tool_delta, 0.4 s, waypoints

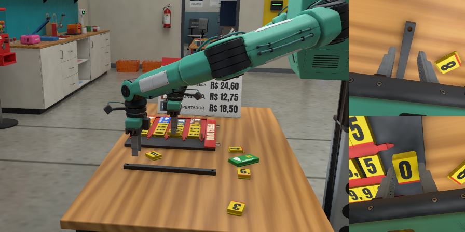R 6 473 1442, -1 100 1, -10 1 -99, 39. L -120 474 1215, 0 100 0, 12 0 99, 38. Base. Camera 1403, 0 28 96, 100 -1 0

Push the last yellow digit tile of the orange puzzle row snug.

R501499515500500500490 L478500502500500501500 B500500500
